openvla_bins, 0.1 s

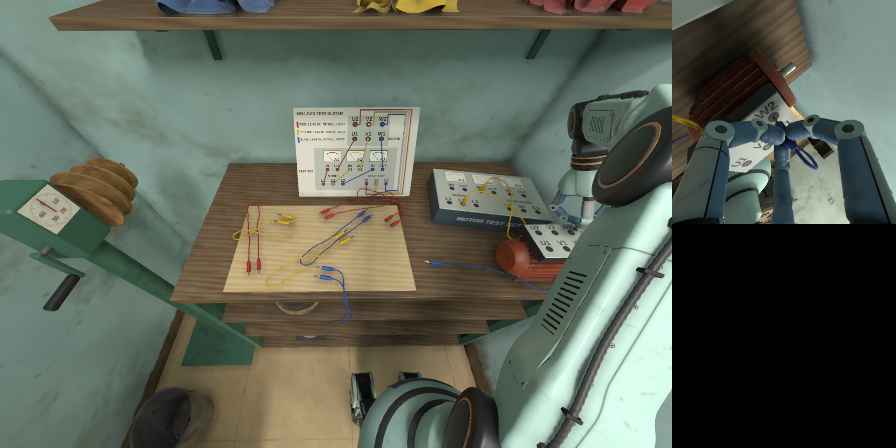R 603 4 553, 28 88 38, 40 25 -88, 6, tips 0 -8 129, 11 5 133, -13 5 132. Base. Camera 1521, 0 -60 -80

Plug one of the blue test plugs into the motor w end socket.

128 130 130 128 128 128 0 128 128 128 128 128 128 128 128 128 128 128 128
